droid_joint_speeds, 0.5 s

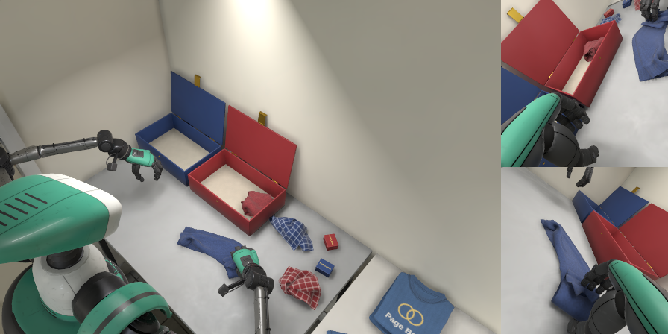R joints 46 69 -62 114 96 -30 -38, 447 -147 27, 12 23 -97, 46 85 26, 56, tips 15 11 124, 21 82 126, 4 82 125, -13 83 122, -28 85 109. L joints 118 92 -115 120 92 -48 -11, 450 314 135, 1 1 -100, -81 59 0, 36, tips 15 -21 124, 21 -72 125, 4 -72 125, -12 -72 121, -27 -75 109. Torso joints 228. Base. Camera 0 -621 1205, 50 47 -73, 67 -74 -1

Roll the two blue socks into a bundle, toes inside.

[-0.01, -0.02, 0.00, -0.03, 0.00, 0.01, -0.02, 0.42, 0.000, 0.000, 0.000, 0.000, 0.000, 0.000, 0.000, 0.000, 0.000, 0.000, 0.000, 0.000, 0.000, 0.000, 0.000, 0.00, 0.00, 0.00, 0.00, 0.00, 0.00, 0.00, 0.62, 0.000, 0.000, 0.000, 0.000, 0.000, 0.000, 0.000, 0.000, 0.000, 0.000, 0.000, 0.000, 0.000, 0.000, 0.000, 0.000, 0.000, 0.000, 0.000]
